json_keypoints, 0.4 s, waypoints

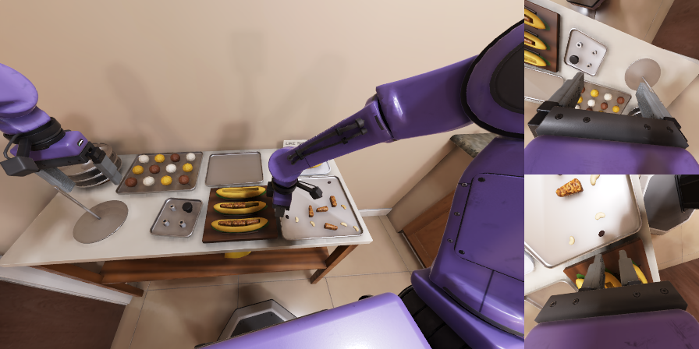R 410 -141 85, 1 1 -100, -92 39 0, 28. L 480 320 265, 0 0 -100, 0 100 0, 94. Base. Camera 127 -17 591, 65 -15 -74, -22 -98 0
{"right": {"points": [408.7, -142.2, 204.9, 431.7, -150.6, 85.0, 387.4, -132.0, 84.8]}, "left": {"points": [480.0, 320.4, 385.1, 479.9, 377.2, 265.0, 479.8, 263.2, 265.1]}, "base": [0.0, 0.0, 0.000]}

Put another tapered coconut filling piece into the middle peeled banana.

{"right": {"points": [357.1, -265.2, 198.9, 379.3, -276.5, 79.1, 336.6, -254.3, 78.7]}, "left": {"points": [479.8, 320.0, 385.2, 479.8, 377.0, 265.2, 479.8, 263.0, 265.2]}, "base": [-0.2, 0.0, 0.000]}
